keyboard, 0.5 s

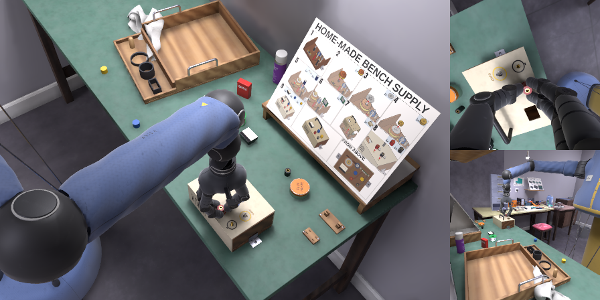R -7 1057 602, 0 100 -1, -98 -1 -19, 3, tips 0 -14 176, 15 11 178, -15 13 178. Base. Camera 1159, 0 80 59, 100 0 0

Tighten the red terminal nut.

> s3 e52 x3 middle 0 -1 -1
